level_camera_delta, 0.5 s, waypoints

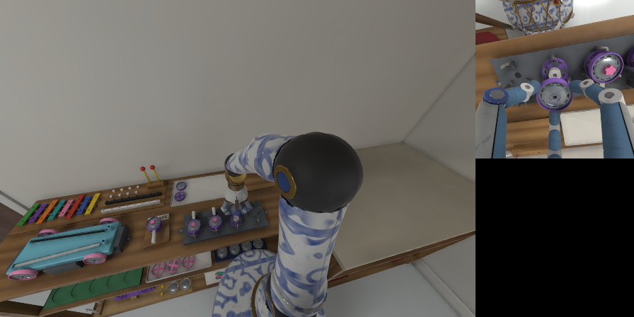R -7 601 365, -1 100 -1, -89 0 45, 50, tips 0 -33 147, 28 17 147, -30 17 146. Base. Camera 1486, 0 66 75, 100 0 0

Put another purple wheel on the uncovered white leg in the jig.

R500525483500500500485t500507498i490494497m509495498 B500500500
